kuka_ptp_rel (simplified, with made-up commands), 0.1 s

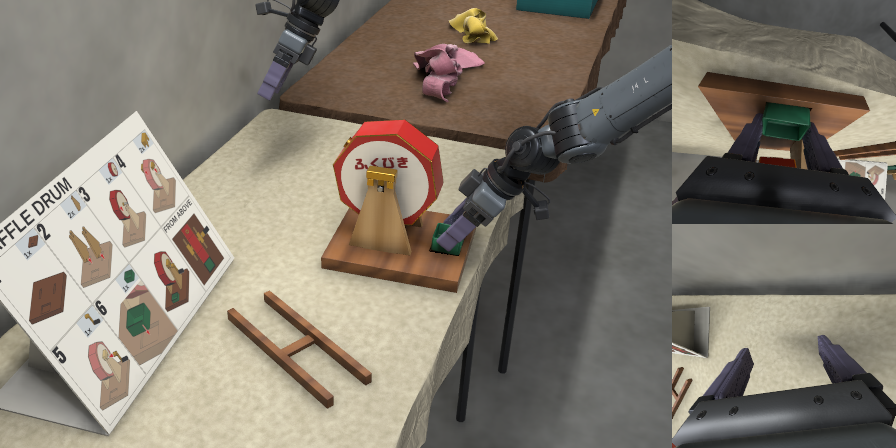R joints 0 67 -55 120 -1 -57 -58, 350 -328 164, 50 -13 -85, -65 -71 -28, 91. L joints 30 51 -101 99 6 -22 43, 306 154 49, 37 -43 -82, 81 58 6, 55. Torso joints 604. Base. Camera 1163 949 814, -51 -67 -54, -79 61 0

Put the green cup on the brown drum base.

R: PTP_REL {A1 -0.06, A2 0.04, A3 -0.06, A4 0.04, A5 0.12, A6 -0.01, A7 -0.05}
L: PTP_REL {A1 0.08, A2 -0.40, A3 0.19, A4 -0.67, A5 -0.87, A6 0.18, A7 0.56}
L: GRIP(52.3)
